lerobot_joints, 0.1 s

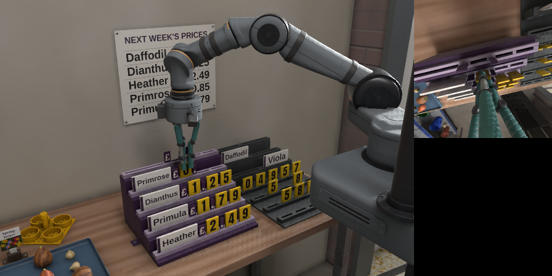R joints 29 -76 54 62 -21 76 -5, 527 270 168, 0 0 -100, 50 -86 0, 11. Torso joints 822. Base. Camera -351 717 623, 80 -48 -36, -52 -86 -2
{"j1.pos": 29.2, "j2.pos": -75.7, "j3.pos": 54.3, "j4.pos": 61.6, "j5.pos": -21.2, "j6.pos": 75.5, "j7.pos": -4.8, "grip.pos": 9, "t1.pos": 822.5, "forward.pos": 0.0, "left.pos": 0.0, "turn_left.pos": 0.0}

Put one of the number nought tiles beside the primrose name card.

{"j1.pos": 29.4, "j2.pos": -75.9, "j3.pos": 54.3, "j4.pos": 61.8, "j5.pos": -21.1, "j6.pos": 75.3, "j7.pos": -4.7, "grip.pos": 17, "t1.pos": 822.4, "forward.pos": 0.0, "left.pos": -0.1, "turn_left.pos": 0.0}
